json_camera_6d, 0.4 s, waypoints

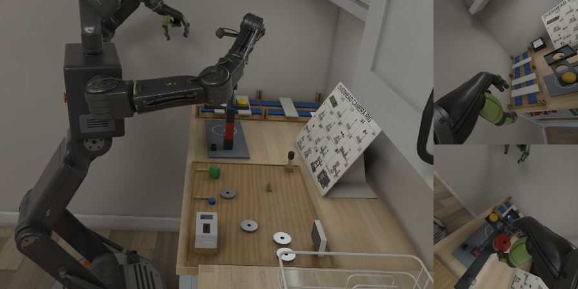R 64 -249 1526, -4 90 43, -27 -42 87, 35, tips 14 23 124, 24 75 125, 6 73 124, -10 40 63, -21 39 57. L -168 -459 1777, 11 85 52, -93 27 -26, 60, tips 15 -10 124, 24 -84 126, 6 -85 126, -10 -40 66, -21 -39 59. Base. Camera 1667, 5 -89 -46
{"right": {"position": [0.064, -0.249, 1.526], "rotation": [-0.963, 0.082, -0.256, -0.266, -0.419, 0.868], "gripper": 0.035, "thumb": [0.014, 0.023, 0.124], "index": [0.024, 0.075, 0.125], "middle": [0.006, 0.073, 0.124], "ring": [-0.010, 0.040, 0.063], "little": [-0.021, 0.039, 0.057]}, "left": {"position": [-0.168, -0.459, 1.777], "rotation": [0.359, 0.452, -0.817, -0.927, 0.271, -0.257], "gripper": 0.060, "thumb": [0.015, -0.010, 0.124], "index": [0.024, -0.084, 0.126], "middle": [0.006, -0.085, 0.126], "ring": [-0.010, -0.040, 0.066], "little": [-0.021, -0.039, 0.059]}, "base": [0.000, 0.000, 0.000]}

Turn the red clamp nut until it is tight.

{"right": {"position": [0.064, -0.250, 1.526], "rotation": [-0.869, -0.236, 0.434, 0.493, -0.358, 0.793], "gripper": 0.019, "thumb": [0.016, 0.038, 0.121], "index": [0.023, 0.063, 0.123], "middle": [0.006, 0.064, 0.123], "ring": [-0.010, 0.040, 0.058], "little": [-0.021, 0.039, 0.053]}, "left": {"position": [-0.169, -0.459, 1.777], "rotation": [0.361, 0.453, -0.815, -0.927, 0.270, -0.260], "gripper": 0.060, "thumb": [0.015, -0.010, 0.124], "index": [0.024, -0.085, 0.126], "middle": [0.006, -0.085, 0.126], "ring": [-0.010, -0.040, 0.066], "little": [-0.021, -0.039, 0.059]}, "base": [0.000, 0.000, 0.000]}
